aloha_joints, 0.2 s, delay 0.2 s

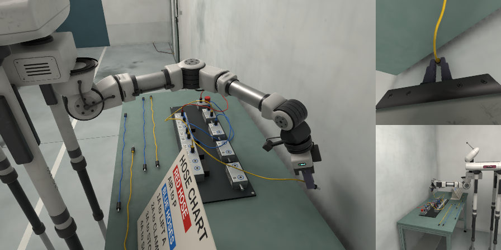R joints -16 93 92 82 99 66 142, 847 -309 114, 33 -26 -91, 53 85 -5, 13. Torso joints 683. Base. Camera 401 -722 648, 18 82 -55, 97 -23 -2
[-0.277, 1.616, 1.614, 1.432, 1.735, 1.152, 2.481, 0.11, 0.683, 0.000, 0.000, 0.000]

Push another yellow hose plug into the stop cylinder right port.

[-0.161, 1.734, 1.533, 1.192, 1.457, 1.583, 2.312, 0.00, 0.684, 0.000, 0.000, 0.000]
